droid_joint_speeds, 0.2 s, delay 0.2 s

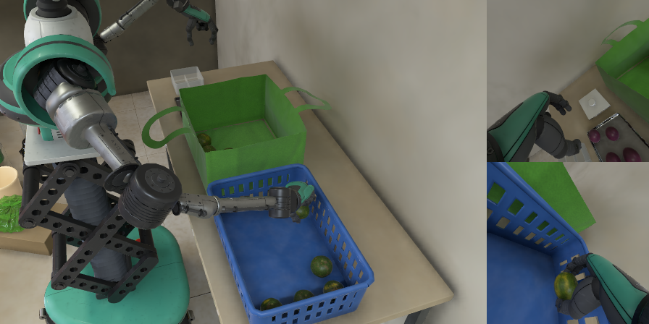R joints 50 63 -75 78 132 -25 -92, 542 -317 78, 34 2 -94, 50 84 20, 46, tips 15 17 124, 24 77 125, 6 77 125, -9 40 61, -21 39 55. L joints 5 40 19 120 44 -89 5, 446 388 268, -1 0 -100, -100 1 1, 57, tips 15 -11 124, 24 -82 126, 6 -83 125, -10 -41 66, -21 -40 59. Torso joints 288. Base. Camera 146 -1065 990, 22 72 -66, 95 -30 0

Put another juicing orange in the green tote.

[0.99, 0.17, -0.71, 0.71, -1.45, 0.01, 1.93, 0.68, 0.000, 0.000, 0.000, 0.000, 0.000, 0.000, 0.000, 0.000, 0.000, 0.000, 0.000, 0.000, -0.001, 0.005, -0.006, 0.00, 0.00, 0.00, 0.00, 0.00, 0.00, 0.00, 0.41, 0.000, 0.000, 0.000, 0.000, 0.000, 0.000, 0.000, 0.000, 0.000, 0.000, 0.000, 0.000, 0.000, 0.000, 0.000, 0.001, 0.000, 0.000, 0.00]
